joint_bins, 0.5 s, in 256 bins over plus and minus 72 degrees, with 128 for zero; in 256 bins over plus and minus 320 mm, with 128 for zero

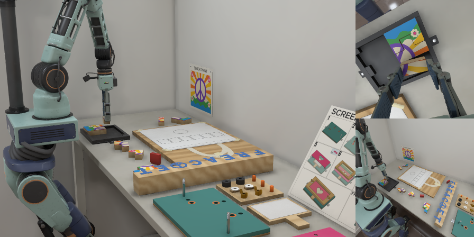R joints -13 22 32 127 -21 35 -109, 309 244 82, 0 -1 -100, 18 98 -1, 54. Torso joints 353. Base. Camera -283 -1800 586, 40 88 -24, 91 -42 -1

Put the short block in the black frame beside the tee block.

125 134 129 124 121 128 121 85 128 128 128 128
